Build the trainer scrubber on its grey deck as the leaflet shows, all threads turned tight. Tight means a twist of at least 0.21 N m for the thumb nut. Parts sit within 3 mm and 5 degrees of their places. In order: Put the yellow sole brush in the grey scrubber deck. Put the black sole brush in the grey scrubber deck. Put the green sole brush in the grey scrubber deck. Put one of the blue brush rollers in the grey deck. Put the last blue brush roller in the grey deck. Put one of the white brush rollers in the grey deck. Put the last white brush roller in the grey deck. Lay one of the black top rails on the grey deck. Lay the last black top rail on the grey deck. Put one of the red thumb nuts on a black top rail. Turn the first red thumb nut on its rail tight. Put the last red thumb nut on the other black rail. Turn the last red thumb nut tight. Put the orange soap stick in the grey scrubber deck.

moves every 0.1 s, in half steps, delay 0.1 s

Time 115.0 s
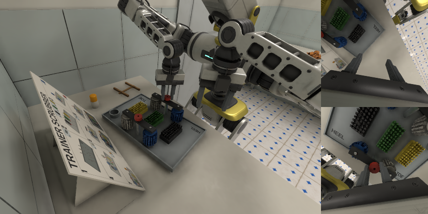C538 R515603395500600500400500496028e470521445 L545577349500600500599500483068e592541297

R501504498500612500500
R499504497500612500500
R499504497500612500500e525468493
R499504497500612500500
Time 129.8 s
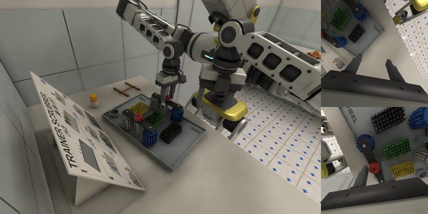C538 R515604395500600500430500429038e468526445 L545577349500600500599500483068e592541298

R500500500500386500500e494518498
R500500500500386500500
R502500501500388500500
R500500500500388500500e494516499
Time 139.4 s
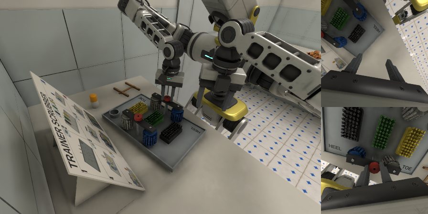C538 R515604395500600500404500528028e471521445 L545577349500600500599500483068e592541297

R499500497500618500500
R499500497500616500500
R499500497500616500500e523468497
R499502497500618500500
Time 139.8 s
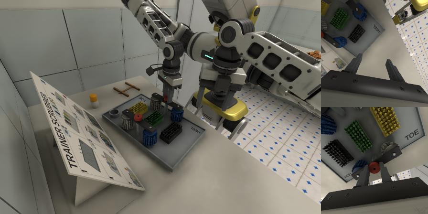C538 R515604395500600500461500592028e474515444 L545577349500600500599500483068e592541297

R500502500500618500500
R501500498500610500500
R501500498500568500500
R501500498500526500500
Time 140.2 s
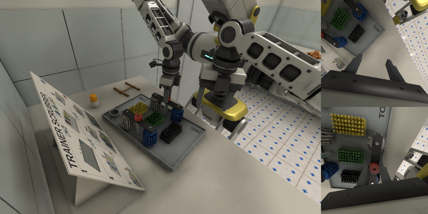C538 R515604395500600500540500592027e480508443 L545577349500600500599500483068e592541298

hold
hold
R501500498500504500514
hold
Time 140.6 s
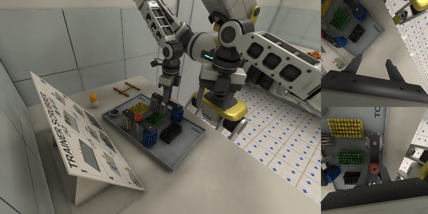C538 R515604395500600500544500590032e481508443 L545577349500600500599500483068e592541297

hold
hold
R500496500
R500478500
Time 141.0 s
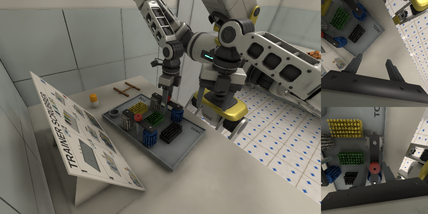C538 R515604395500600500545500589041e481508443 L545577349500600500599500483068e592541297

R495456502
R472450505501498503500
R442456508502498505509
R413482511502500505500
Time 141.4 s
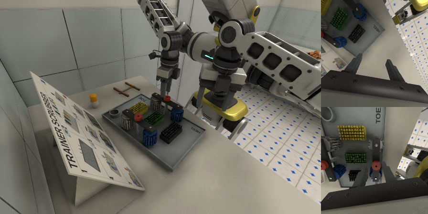C538 R510595395498600501544500590042e481506449 L545577349500600500599500483068e592541298

R393510516503500508500
R385522516505498509500
R385522516504498510500e466548533
R385522516504498510500e461562536
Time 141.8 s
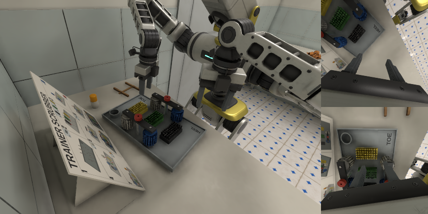C538 R487596398493600503544500590050e475512460 L545577349500600500599500483068e592541297

R385524516504500510500e463568532
R385522516506500511500e470562524
R385522516506498511500e477554518
R383522515504498510500
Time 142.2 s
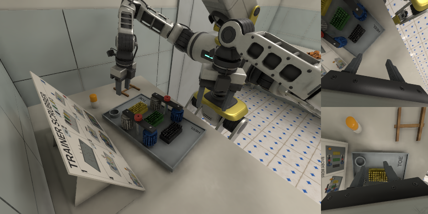C538 R462601402486599507543500590050e468525467 L545577349500600500599500483068e592541297

R385522516504498510500
R392520515504498510500e488534497
R402518511502500510500e489534495
R424514509501500507500
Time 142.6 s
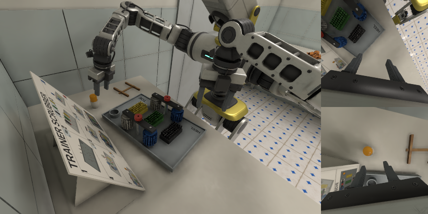C538 R437606406480597510542499591050e464533468 L545577349500600500599500483068e592541297

R450508505501498507500
R476504501
R492502499
hold
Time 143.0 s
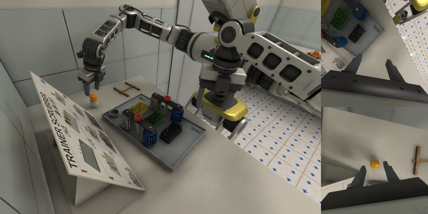C538 R428607407477597511542500591050e463537467 L545577349500600500599500483068e592541298

hold
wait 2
R500520500
R499540502
R499550502
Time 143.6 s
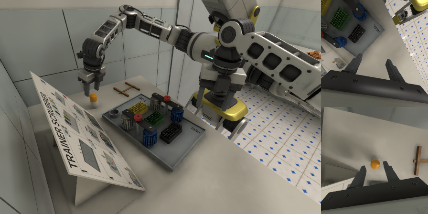C538 R428609407476597511542500591050e463537467 L545577349500600500599500483068e592541298

R497550501
R499546502
R499538502
R500520500
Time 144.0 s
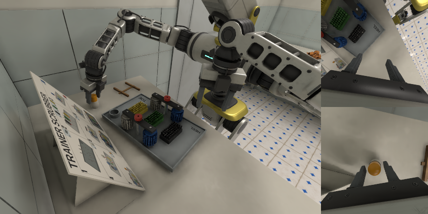C538 R428620407476597511542500591050e462542465 L545577349500600500599500483068e592541298

R500506500500500500460
R501500498500500500460
R500500500500500500460
R500500500500500500490
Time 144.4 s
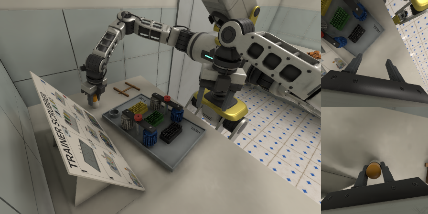C538 R428622407476597511542500591035e462543465 L545577349500600500599500483068e592541298

R500496500500500500490
R501476498500500500490
R509454495
R534446477
R560448460e507464479
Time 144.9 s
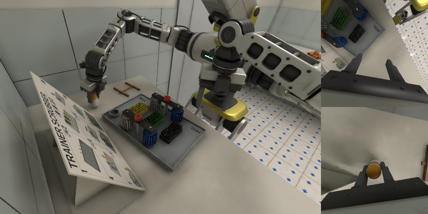C538 R428617407476597511542500591035e462541466 L545577349500600500599500483068e592541298

R579458447
R588470442
R585482443
R577490448
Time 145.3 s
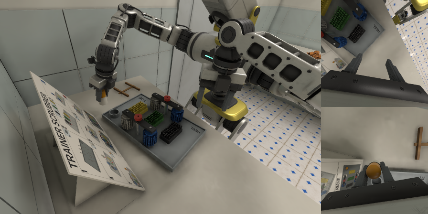C538 R445608396476596511542500591035e463534459 L545577349500600500599500483068e592541297

R552510465
R524526484
R506522496
hold
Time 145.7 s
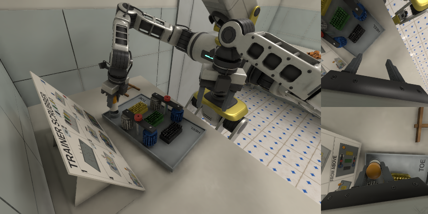C538 R456610388476597511542500591035e464534450 L545577349500600500599500483068e592541298

hold
hold
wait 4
R497504501
R497508501
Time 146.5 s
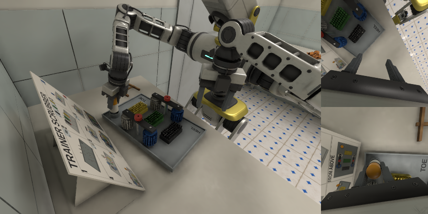C538 R456611388476597511542500591035e464534450 L545577349500600500599500483068e592541298

R500512500
R500514500
R500518500
R502522501
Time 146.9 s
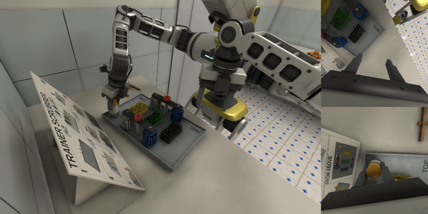C538 R456613388476597511542500591035e464536450 L545577349500600500599500483068e592541298

R500522500
R500520500
R500512500
hold
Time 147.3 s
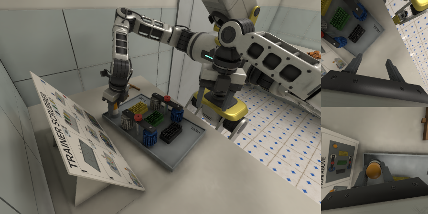C538 R456618388476597511542500591035e463538449 L545577349500600500599500483068e592541297

hold
R500502500500500500515
hold
hold
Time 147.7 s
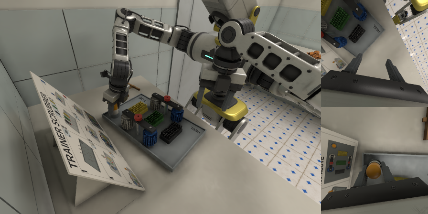C538 R456618388476597511542500591049e463538449 L545577349500600500599500483068e592541297

hold
R500484500e504486502
R500458500e506476507
R501432498e510464513
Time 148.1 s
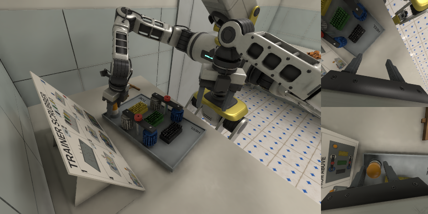C538 R456616388476597511542500591050e463537449 L545577349500600500599500483068e592541298

R500412500
R506402502499500497540
R516402504498500495500
R536408513497500492500
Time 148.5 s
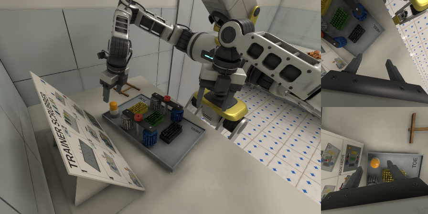C538 R457596388477597510542500591085e466529453 L545577349500600500599500483068e592541297

R562418522495500487500
R586436528491500481500
R601458532490500476500
R595474532492500477500
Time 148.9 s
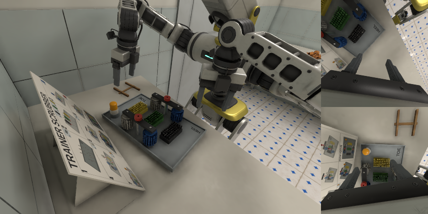C538 R472580393489599504542501591090e468523461 L545577349500600500599500483068e592541297

R570484523493500482500e507494535
R542492514496502490500e505494519
R517498505
R504502502501500498500
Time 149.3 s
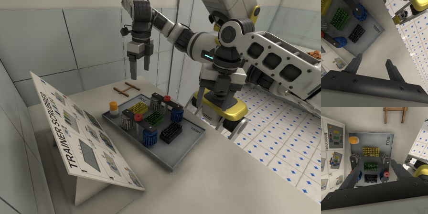C538 R486576398499600500542501591090e470521468 L545576349500600500599500483068e592541297

R500502500
hold
hold
hold
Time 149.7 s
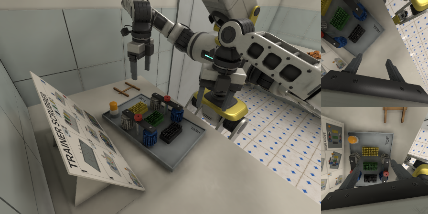C538 R486576398500600500542500591090e470522468 L545577349500600500599500483068e592541297

hold
hold
hold
hold
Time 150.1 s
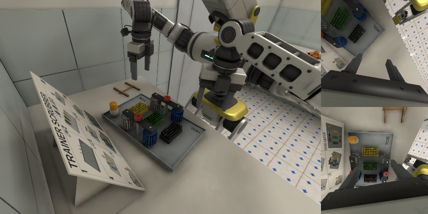C538 R486576398500600500542500591090e470522468 L545577349500600500599500483068e592541297

done
